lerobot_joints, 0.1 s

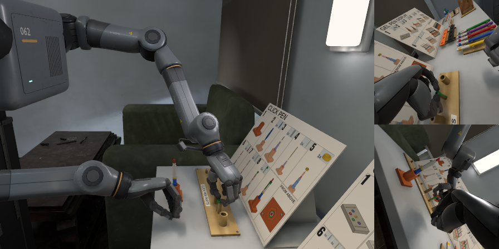R joints -26 11 -30 110 -34 -20 9, 468 -121 52, 56 -14 -82, 74 52 42, 0, tips 17 41 123, 24 52 124, 6 50 124, -13 51 121. L joints 87 23 -129 70 15 -1 101, 608 -56 45, 0 -1 -100, -64 77 0, 1, tips 17 -32 108, 25 -56 109, 6 -43 75, -13 -40 66. Torso joints 668. Base. Camera 503 -678 466, 0 95 -30, 100 1 3
{"right_j1.pos": -25.8, "right_j2.pos": 10.7, "right_j3.pos": -30.0, "right_j4.pos": 110.4, "right_j5.pos": -33.9, "right_j6.pos": -19.9, "right_j7.pos": 9.3, "right_grip.pos": 0, "right_thumb_x.pos": 16.6, "right_thumb_y.pos": 40.6, "right_thumb_z.pos": 122.9, "right_index_x.pos": 23.9, "right_index_y.pos": 51.8, "right_index_z.pos": 124.5, "right_middle_x.pos": 5.6, "right_middle_y.pos": 50.2, "right_middle_z.pos": 124.1, "right_ring_x.pos": -12.9, "right_ring_y.pos": 51.2, "right_ring_z.pos": 121.2, "left_j1.pos": 86.6, "left_j2.pos": 23.0, "left_j3.pos": -129.4, "left_j4.pos": 70.5, "left_j5.pos": 15.4, "left_j6.pos": -1.1, "left_j7.pos": 101.4, "left_grip.pos": 1, "left_thumb_x.pos": 17.0, "left_thumb_y.pos": -32.2, "left_thumb_z.pos": 107.9, "left_index_x.pos": 24.7, "left_index_y.pos": -55.8, "left_index_z.pos": 109.2, "left_middle_x.pos": 5.6, "left_middle_y.pos": -43.3, "left_middle_z.pos": 74.7, "left_ring_x.pos": -13.1, "left_ring_y.pos": -40.2, "left_ring_z.pos": 66.2, "t1.pos": 667.6, "forward.pos": 0.0, "left.pos": 0.0, "turn_left.pos": 0.0}

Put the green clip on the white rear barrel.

{"right_j1.pos": -25.8, "right_j2.pos": 10.8, "right_j3.pos": -30.0, "right_j4.pos": 110.4, "right_j5.pos": -33.8, "right_j6.pos": -20.0, "right_j7.pos": 9.3, "right_grip.pos": 0, "right_thumb_x.pos": 16.6, "right_thumb_y.pos": 43.4, "right_thumb_z.pos": 122.6, "right_index_x.pos": 23.9, "right_index_y.pos": 49.6, "right_index_z.pos": 123.8, "right_middle_x.pos": 5.6, "right_middle_y.pos": 50.2, "right_middle_z.pos": 123.4, "right_ring_x.pos": -13.5, "right_ring_y.pos": 51.9, "right_ring_z.pos": 121.2, "left_j1.pos": 86.6, "left_j2.pos": 23.0, "left_j3.pos": -129.5, "left_j4.pos": 70.5, "left_j5.pos": 15.4, "left_j6.pos": -1.0, "left_j7.pos": 101.4, "left_grip.pos": 0, "left_thumb_x.pos": 18.1, "left_thumb_y.pos": -36.3, "left_thumb_z.pos": 105.8, "left_index_x.pos": 24.7, "left_index_y.pos": -52.4, "left_index_z.pos": 107.2, "left_middle_x.pos": 5.6, "left_middle_y.pos": -43.3, "left_middle_z.pos": 72.3, "left_ring_x.pos": -13.1, "left_ring_y.pos": -40.2, "left_ring_z.pos": 63.8, "t1.pos": 667.5, "forward.pos": 0.0, "left.pos": 0.0, "turn_left.pos": 0.0}
